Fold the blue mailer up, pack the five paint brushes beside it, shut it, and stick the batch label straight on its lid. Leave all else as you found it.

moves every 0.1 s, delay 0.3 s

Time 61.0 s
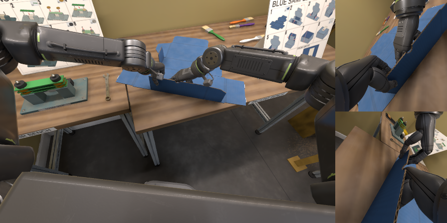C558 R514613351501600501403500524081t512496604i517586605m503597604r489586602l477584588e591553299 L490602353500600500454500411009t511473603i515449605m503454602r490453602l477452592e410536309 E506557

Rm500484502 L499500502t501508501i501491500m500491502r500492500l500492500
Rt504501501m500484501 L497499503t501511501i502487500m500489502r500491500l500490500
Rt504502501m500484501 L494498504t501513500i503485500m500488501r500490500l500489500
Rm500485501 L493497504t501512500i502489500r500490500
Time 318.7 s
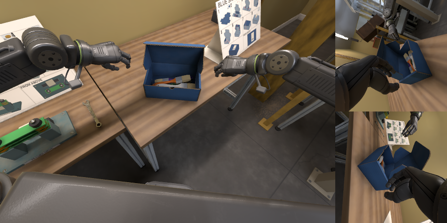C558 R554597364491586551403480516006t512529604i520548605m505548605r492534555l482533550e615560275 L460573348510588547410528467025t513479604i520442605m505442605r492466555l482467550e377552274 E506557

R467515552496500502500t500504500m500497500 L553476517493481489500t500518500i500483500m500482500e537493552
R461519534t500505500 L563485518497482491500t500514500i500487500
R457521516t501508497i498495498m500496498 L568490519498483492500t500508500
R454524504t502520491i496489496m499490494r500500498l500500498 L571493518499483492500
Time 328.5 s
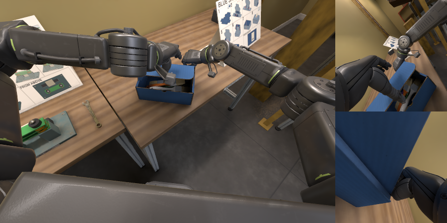C558 R522610385489590542406477524000t512539602i521541605m503540605r492535551l482534546e586566299 L503570338517594530454535418079t513506605i518415606m504414605r489414602l477415587e408538308 E506557

L508493537503500499500t500502499i500497499m500501500
L507496531t500501500i500495499m500501500
L504498519t500509498m500499500
L501499507501500499500t500505499i500496498
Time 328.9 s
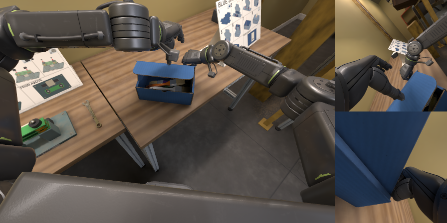C558 R522611385489590542406477524000t512539601i521541605m503540605r492535551l482534546e586566299 L506563350519592534455539420064t513497606i517423607m504417605r489415602l477416588e411536309 E506557

Li500499499
Rm500501501
hold
R499500498 L500502497
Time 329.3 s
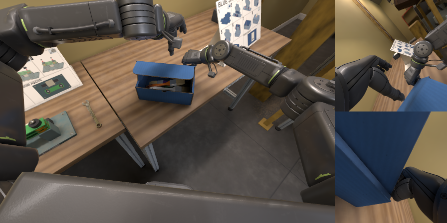C558 R522611385489590542406477524000t512539601i521541605m503540605r492535551l482534546e586565298 L507562357520592535455540420074t513503605i517417606m504417605r489415602l477416588e413537310 E506557

R497499495500499500500 L498512489500499500500e497502499
R495499491 L496523480500498500500
R495499491i500499500 L495530476
R497499494500499500500 L495532478
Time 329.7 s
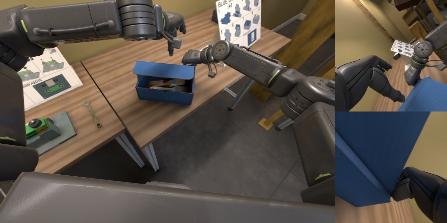C558 R522611385489590542406477524000t512538601i521541605m503540605r492535551l482534546e586566299 L507562356520591536455541421074t513505605i517420607m504417605r489415602l477416588e412537310 E506557

L497530486501499500500
L498529493502500499500
L500527499502500499500
L500525503503500498500
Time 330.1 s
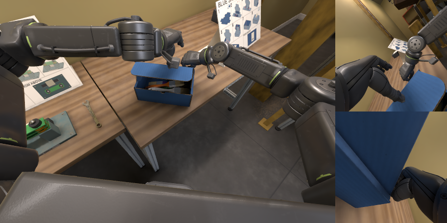C558 R521611383488590542405477522000t512538601i521541605m503540605r492535551l482534546e587565298 L505572350520591536456541420074t513505605i517420607m504417605r489415602l477416588e410543310 E506557

L501523508504500498500e502516501
L501522512505500497500
L502521516505500497500
Rm501501500 L502519517505500498500t499495501
